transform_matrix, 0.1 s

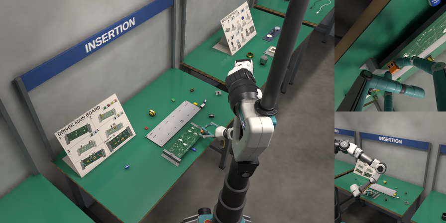R 108 -437 37, 54 -57 -62, 64 -20 74, 48, tips 0 53 154, 12 11 200, -20 7 202. Base. Camera 365 817 1513, -2 -70 -71, -100 3 0
matrix: 0.545 0.638 0.543 0.108 0.799 -0.199 -0.567 -0.437 -0.254 0.744 -0.619 0.037; gripper: 0.048; thumb: 0.000 0.053 0.154; index: 0.012 0.011 0.200; middle: -0.020 0.007 0.202
base: 0.000 0.000 0.000

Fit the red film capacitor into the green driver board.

matrix: 0.545 0.638 0.544 0.109 0.799 -0.199 -0.568 -0.437 -0.254 0.744 -0.618 0.038; gripper: 0.052; index: 0.018 0.012 0.200; middle: -0.020 0.010 0.201
